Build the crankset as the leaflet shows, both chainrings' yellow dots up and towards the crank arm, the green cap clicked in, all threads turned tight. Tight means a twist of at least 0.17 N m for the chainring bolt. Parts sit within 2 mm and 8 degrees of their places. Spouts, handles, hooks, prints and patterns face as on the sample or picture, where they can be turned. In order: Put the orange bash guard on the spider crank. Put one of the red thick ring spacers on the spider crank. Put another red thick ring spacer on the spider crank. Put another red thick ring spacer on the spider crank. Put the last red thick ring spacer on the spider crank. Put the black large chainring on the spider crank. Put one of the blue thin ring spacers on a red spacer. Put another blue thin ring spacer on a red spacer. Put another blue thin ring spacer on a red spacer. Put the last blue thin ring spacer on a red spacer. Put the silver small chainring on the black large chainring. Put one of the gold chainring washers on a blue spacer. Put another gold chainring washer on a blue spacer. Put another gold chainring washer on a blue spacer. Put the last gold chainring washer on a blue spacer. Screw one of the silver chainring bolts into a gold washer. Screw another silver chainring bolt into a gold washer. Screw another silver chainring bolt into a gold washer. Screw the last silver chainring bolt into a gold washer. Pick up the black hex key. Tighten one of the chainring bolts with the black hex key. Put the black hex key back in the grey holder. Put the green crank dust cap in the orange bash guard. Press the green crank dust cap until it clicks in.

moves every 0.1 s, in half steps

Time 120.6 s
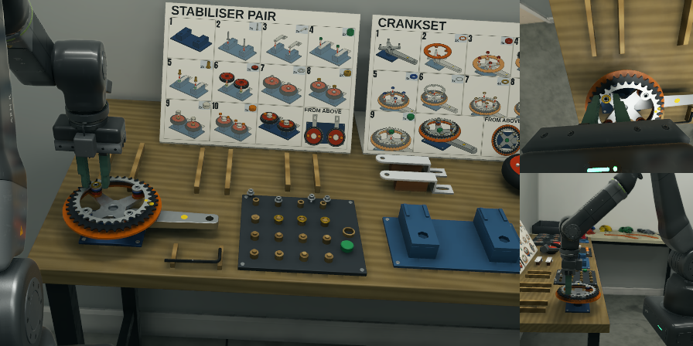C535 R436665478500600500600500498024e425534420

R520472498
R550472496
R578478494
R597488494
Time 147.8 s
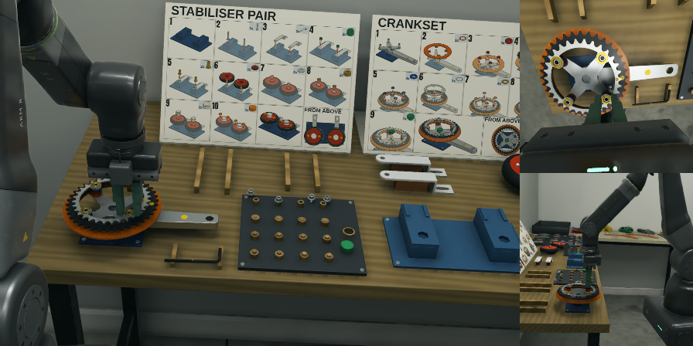C535 R454665459500600500600500498017e433530411

hold
R500500500
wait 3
R499498497
hold
R500498500
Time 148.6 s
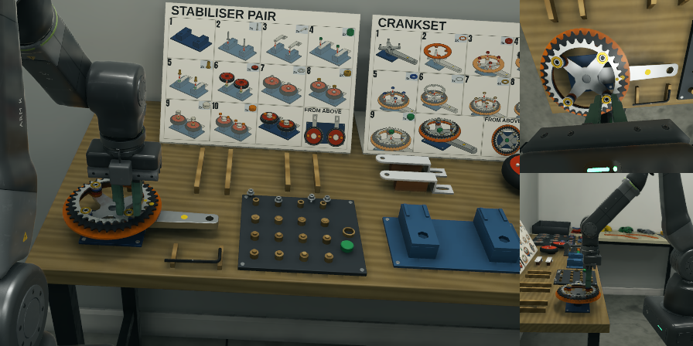C535 R454665459500600500600500498017e433530411

hold
R500500500
hold
R500500500
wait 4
R500500500501500498510
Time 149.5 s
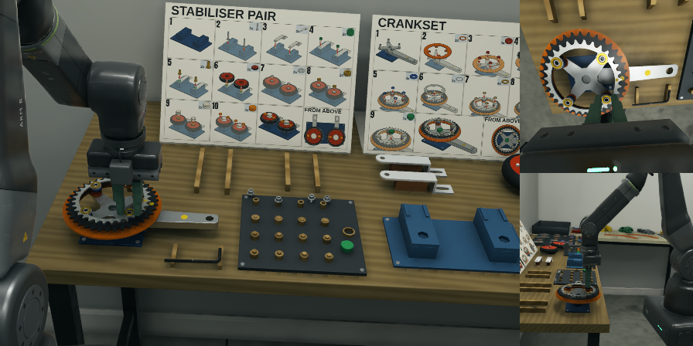C535 R454665460500600500600500498017e433531411

R500500500501500498507
hold
hold
hold
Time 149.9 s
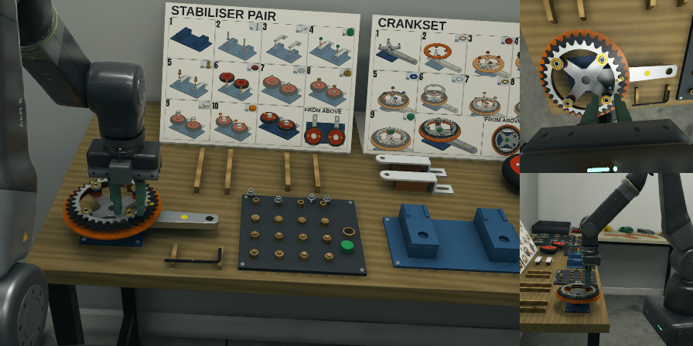C535 R454665460501600500600499498027e433531412

hold
hold
hold
R501490498
R504478501
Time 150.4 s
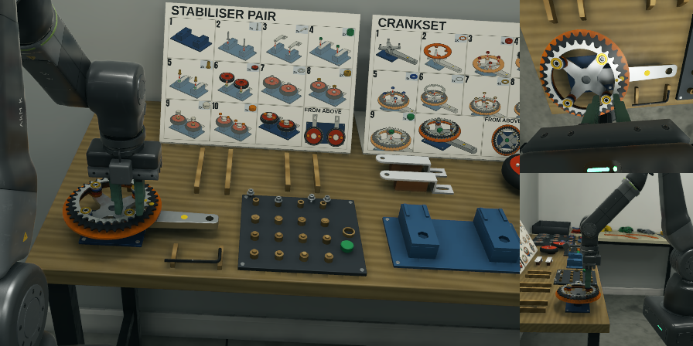C535 R454665460500600500600499498024e433530411

R521472513
R542472527500500500495
R563482540
R576492551
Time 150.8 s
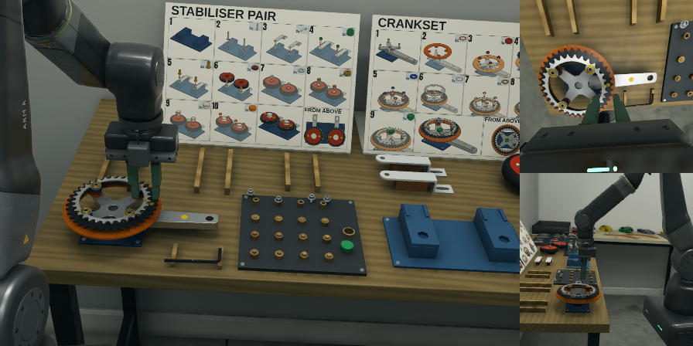C535 R461659464500600500600500498024e437531411

R581496554
R581498554
R582500552
R582502552
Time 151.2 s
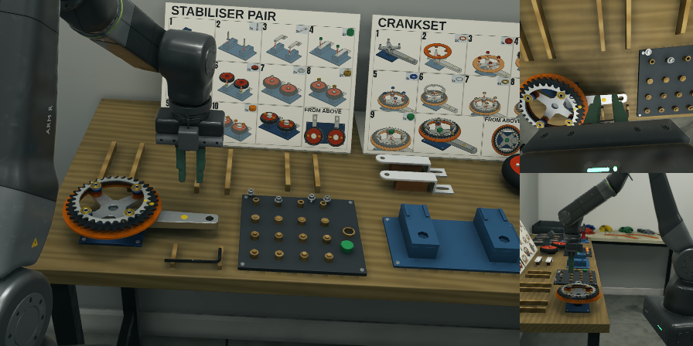C535 R479659476500600500600500498019e446536421

R580508552
R578514551
R569520546
R557528538
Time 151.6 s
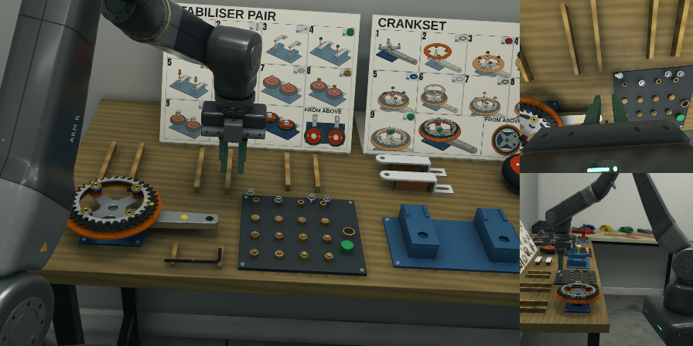C535 R497661488500600499600500498019e456545432

R544540527
R530546518
R514538509
R502524501
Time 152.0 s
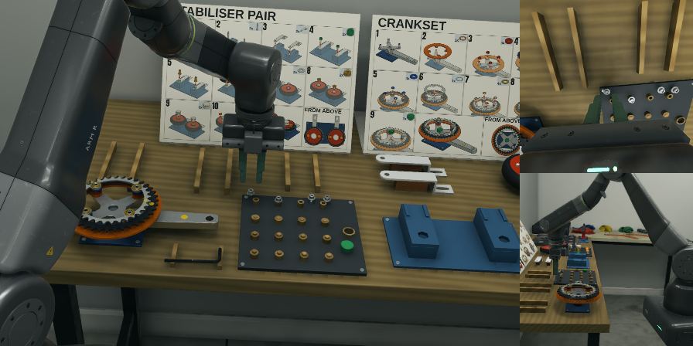C535 R506672494500600499600500498019e462553439

R497512497
R499504497
hold
hold
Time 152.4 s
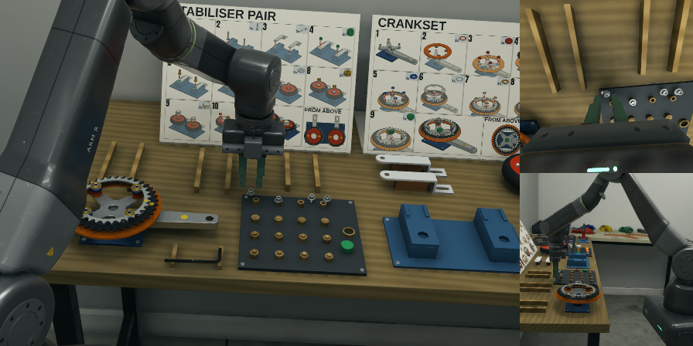C535 R506673494500600500600500498019e462554440

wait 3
R497498497
hold
hold
R498498499
hold
hold
R498506499
R500516500
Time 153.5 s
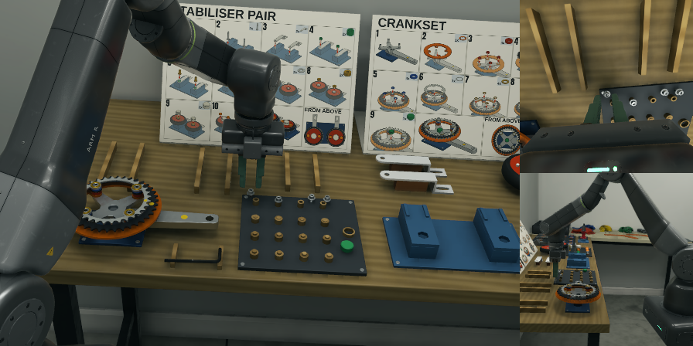C535 R506674494500600500600500498019e462554440

R500520500
R500516500
R498508499
R499502497
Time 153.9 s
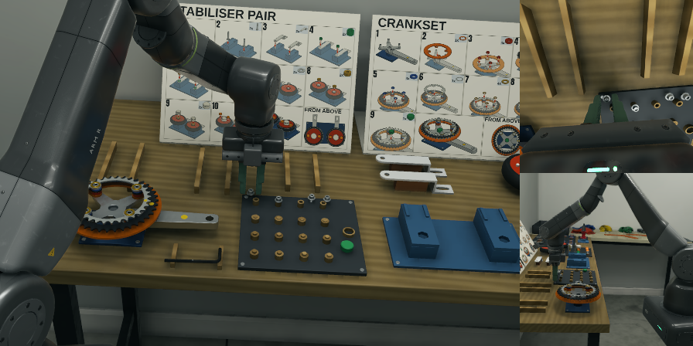C535 R506678495500600500600500498019e463556442

hold
R499498497502500501481
hold
R498498499500500500500
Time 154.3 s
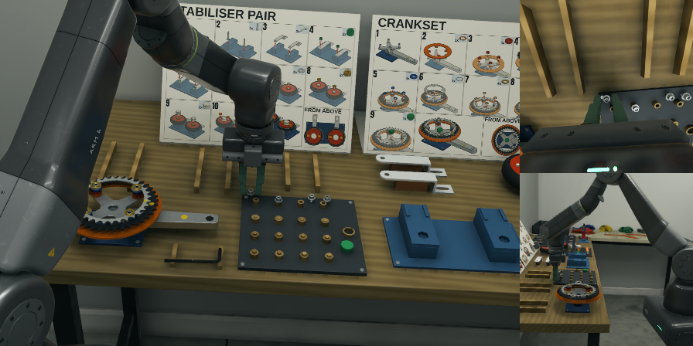C535 R506678494500600501600500498019e463556442

hold
hold
hold
R499496497
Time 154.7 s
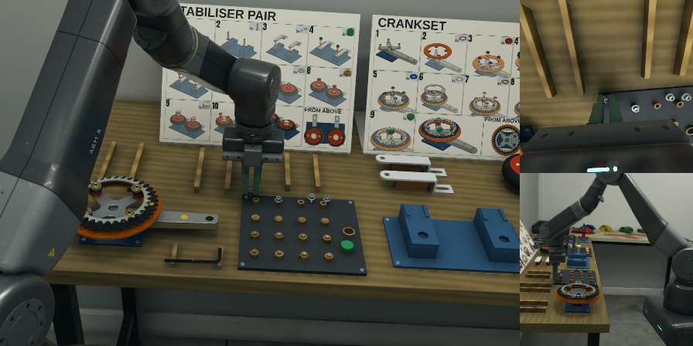C535 R506678495500600500600500498008e463556442

R499484497
R495470496
R485446495500498500500
R469428492500494500500
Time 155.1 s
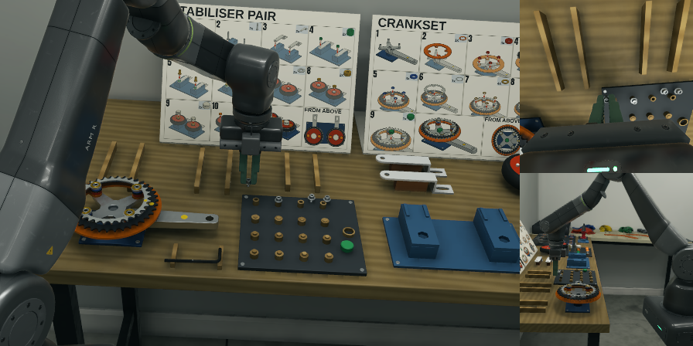C535 R504669494500600500600500499008e461552439

R442430485500490500500
R419442477500486500500
R404460477500484500500
R399474475499484502500
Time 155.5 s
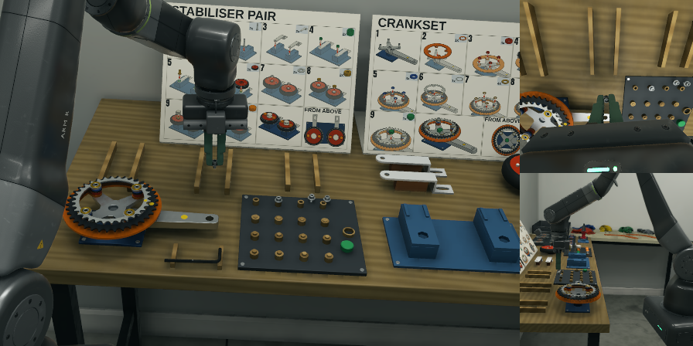C535 R489659490501600501600499509008e450542429

R395486474499482502500
R393492473500482500500
R393496473500482500500
R396498472499482502500
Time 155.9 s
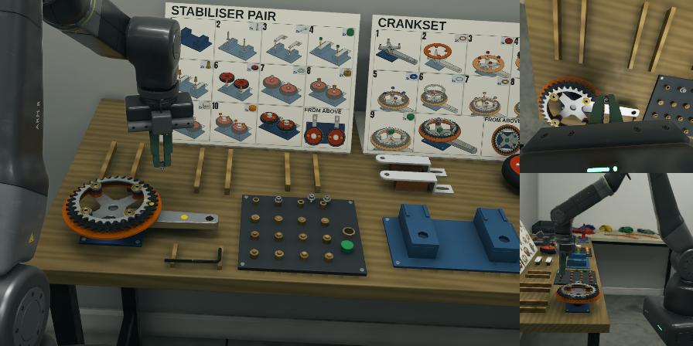C535 R462657484500600500597499524008e438536422

R397498474499482502500
R397500474500484500500
R407502475500486500500
R423504479499486502500
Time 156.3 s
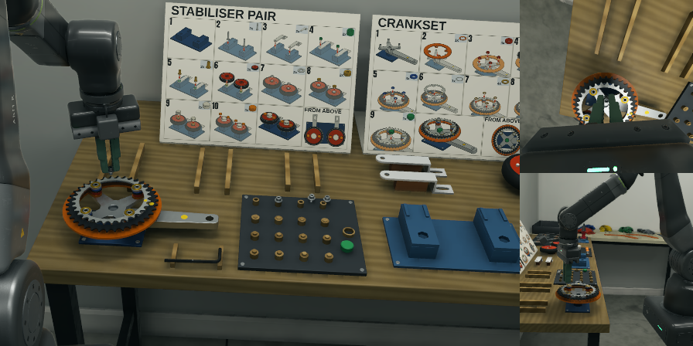C535 R441657479501600500594499535008e428533416

R451510488
R477512494500496500500
R492508497
R499504497
